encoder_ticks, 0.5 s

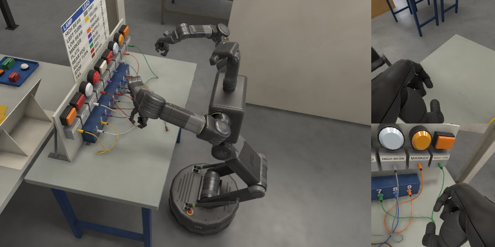R joints 132 73 -101 121 -103 86 -88, 448 -323 278, 21 27 -94, 78 -63 -1, 11, tips 18 29 106, 18 66 107, 7 44 74, -10 40 66, -21 39 60. L joints 119 11 -123 84 -58 109 44, 442 164 150, 24 38 -89, 91 -42 7, 12, tips 17 -27 106, 18 -66 107, 6 -43 74, -10 -40 66, -22 -39 59. Torso joints 277. Base. Camera 64 1138 1299, 8 -68 -73, -98 -20 8
3549,2876,897,3425,876,3032,1046,11,18,29,106,18,66,107,7,44,74,-10,40,66,-21,39,60,3403,2177,647,3003,1384,3288,2550,12,17,-27,106,18,-66,107,6,-43,74,-10,-40,66,-22,-39,59,277,0,0,2048

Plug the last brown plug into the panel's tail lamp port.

3549,2875,897,3426,876,3032,1047,11,18,28,106,18,66,107,7,44,73,-10,41,66,-21,39,60,3305,2064,667,2896,1602,3220,2894,12,17,-28,106,18,-66,107,6,-44,74,-10,-40,66,-21,-39,59,277,0,0,2048
